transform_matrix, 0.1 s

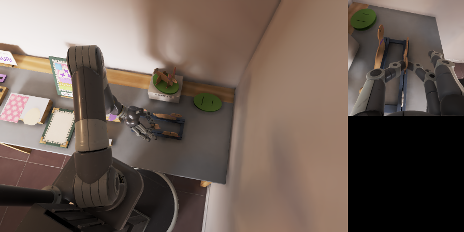R 426 59 115, 18 -72 -67, -94 -32 9, 0, tips 0 -12 174, 30 67 187, 0 7 177, -30 67 187. Base. Camera 114 -244 1308, 33 17 -93, 46 -89 0
matrix: 0.279 -0.944 0.176 0.426 -0.616 -0.316 -0.722 0.059 0.737 0.093 -0.669 0.115; gripper: 0.000; thumb: 0.000 -0.012 0.174; index: 0.030 0.067 0.187; middle: 0.000 0.007 0.177; ring: -0.030 0.067 0.187
base: 0.000 0.000 0.000

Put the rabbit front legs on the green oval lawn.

matrix: 0.388 -0.882 0.267 0.447 -0.558 -0.455 -0.694 0.027 0.734 0.120 -0.669 0.133; thumb: 0.000 0.009 0.163; middle: 0.000 -0.027 0.156
